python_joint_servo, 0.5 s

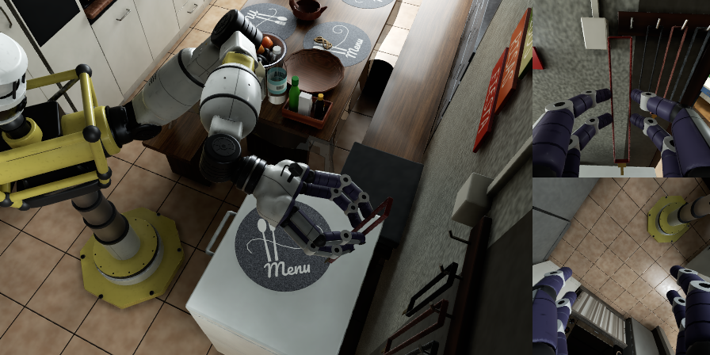R joints 30 132 -5 113 -44 100 104, 335 -647 1188, 0 0 -100, 0 100 0, 202, tips 29 -117 235, 29 116 235, -29 116 235, -29 -116 235. L joints -11 133 26 98 -120 72 -7, 787 795 1408, 66 71 -26, 74 -68 2, 38, tips 29 31 234, 29 -33 234, -29 -31 234, -29 33 234. Torso joints 482. Camera 1101 508 2240, -51 15 -84, 31 95 -3
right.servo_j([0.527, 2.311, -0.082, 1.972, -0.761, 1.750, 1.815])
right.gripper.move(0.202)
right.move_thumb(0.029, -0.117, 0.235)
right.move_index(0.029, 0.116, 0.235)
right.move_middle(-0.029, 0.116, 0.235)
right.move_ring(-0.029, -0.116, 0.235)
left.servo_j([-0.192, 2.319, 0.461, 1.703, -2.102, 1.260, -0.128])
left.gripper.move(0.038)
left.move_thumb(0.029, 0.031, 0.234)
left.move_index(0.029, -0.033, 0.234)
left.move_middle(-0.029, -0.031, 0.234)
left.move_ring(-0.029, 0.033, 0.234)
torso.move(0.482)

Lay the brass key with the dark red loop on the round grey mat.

right.servo_j([0.526, 2.311, -0.082, 1.974, -0.763, 1.748, 1.816])
left.servo_j([-0.146, 2.248, 0.471, 1.744, -1.800, 1.394, -0.209])
left.gripper.move(0.023)
left.move_thumb(0.029, 0.017, 0.230)
left.move_index(0.029, -0.013, 0.228)
left.move_middle(-0.029, -0.013, 0.228)
left.move_ring(-0.029, 0.013, 0.228)
torso.move(0.483)
